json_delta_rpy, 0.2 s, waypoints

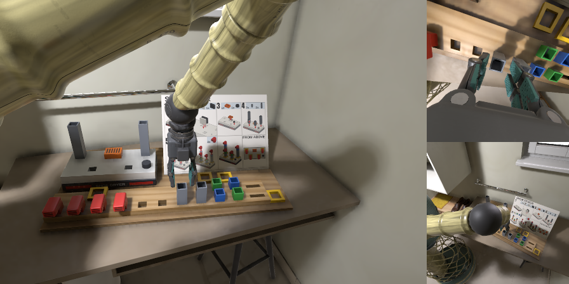R 647 -299 131, 1 0 -100, 48 -88 0, 44. Camera 71 -561 633, 83 24 -51, 32 -95 6

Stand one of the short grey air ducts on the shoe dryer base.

{"arm": {"position": {"x": -0.5, "y": -0.3, "z": -6.6}, "rotation": {"roll": 0.1, "pitch": 0.0, "yaw": 0.4}}}
